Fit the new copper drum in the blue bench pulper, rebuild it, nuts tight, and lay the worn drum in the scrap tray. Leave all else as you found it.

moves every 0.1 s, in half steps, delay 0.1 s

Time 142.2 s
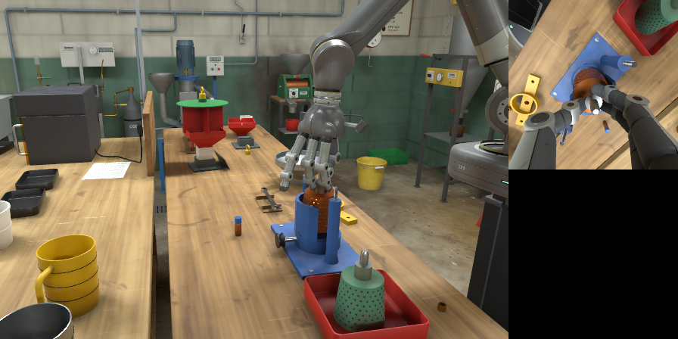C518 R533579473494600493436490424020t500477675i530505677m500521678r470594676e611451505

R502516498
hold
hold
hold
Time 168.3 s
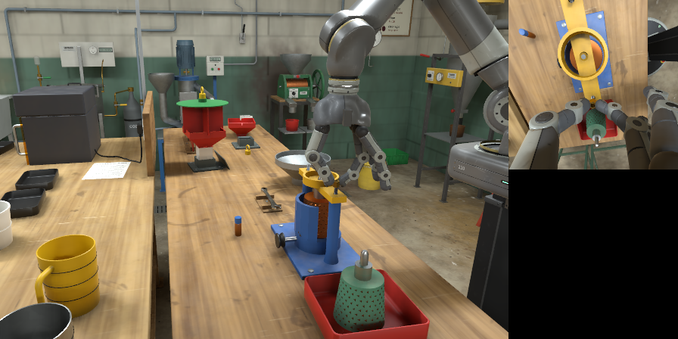C518 R539570451500600500600500498007t500483675i530595677m500513678r470594676e601461518

R500502500500498500500
hold
hold
R500504500
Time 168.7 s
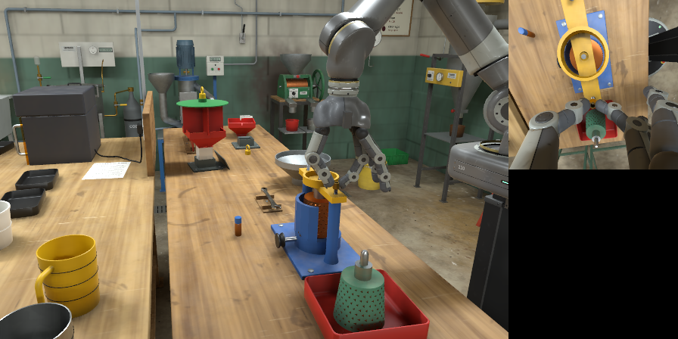C518 R539570451500600500600500499007t500483675i530595677m500513678r470594676e601461518

R500510500
R502512500
R502510500
hold
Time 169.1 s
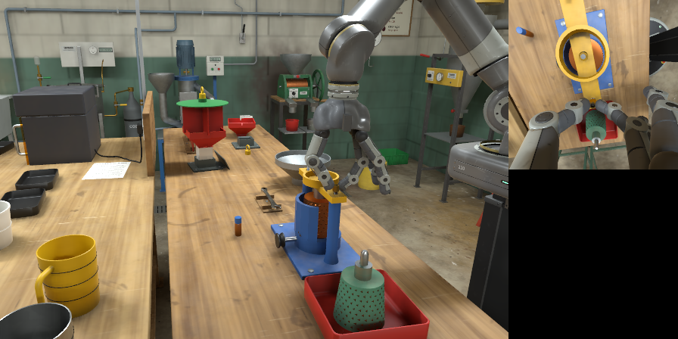C518 R539572451500600500600500499007t500483675i530595677m500513678r470594676e600461518

R500502500500508500500
R500502500500542500500
R500502500500580500500
R500502500500596500500
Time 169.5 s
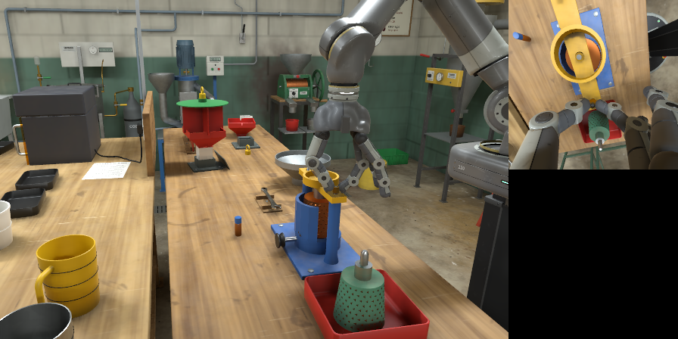C518 R539573451500600500599500485007t500483675i530595677m500513677r470594676e600461516

R500502500500598500500e513484474
R500500500500600500500
R498502500498600500500
R498502500498598500500
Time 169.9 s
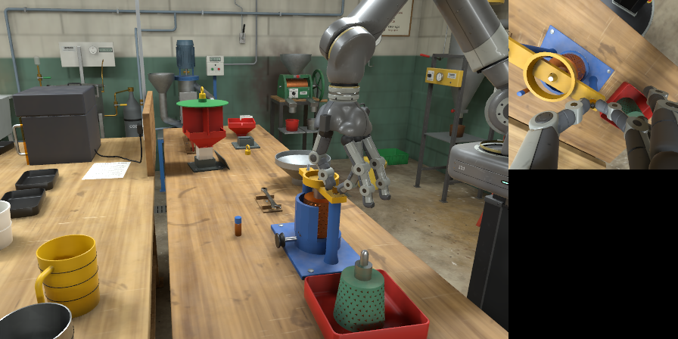C518 R539573451500600500554500416007t500483675i530595677m500513677r470594676e604456508

R498500500500598500500
R498500500500598498500
R498502500500598500500e510490477
R498502502500598500500
